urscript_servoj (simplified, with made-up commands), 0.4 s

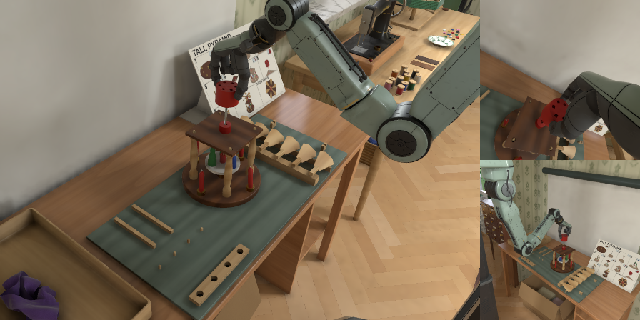R joints -10 12 115 -8 -89 11, 621 83 317, 2 0 -100, 100 -7 2, 33, tips 19 23 148, 19 95 150, 8 54 76, -14 52 67. Torso joints 828. Base. Camera 30 777 821, 48 -62 -62, -75 -66 8
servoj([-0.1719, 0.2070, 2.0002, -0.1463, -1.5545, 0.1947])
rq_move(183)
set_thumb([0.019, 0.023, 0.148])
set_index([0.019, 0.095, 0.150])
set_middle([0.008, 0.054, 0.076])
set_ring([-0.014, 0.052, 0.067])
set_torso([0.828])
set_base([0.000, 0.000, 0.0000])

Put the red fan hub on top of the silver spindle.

servoj([-0.1738, 0.2091, 1.9942, -0.1538, -1.5527, 0.2032])
rq_move(216)
set_thumb([0.020, 0.034, 0.147])
set_index([0.021, 0.083, 0.149])
set_ring([-0.013, 0.052, 0.067])
set_base([0.000, 0.000, -0.0001])
